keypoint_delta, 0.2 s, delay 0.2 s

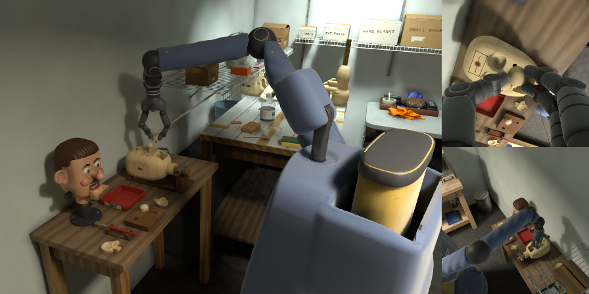R -273 602 1474, 1 100 -1, 100 -1 5, 21, tips 0 -22 176, 15 22 178, -15 21 178. Base. Camera 813, 1 41 91, 100 -3 0

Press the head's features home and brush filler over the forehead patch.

R497501500514500502484501501t500505498i500495499m500496499 B500500500
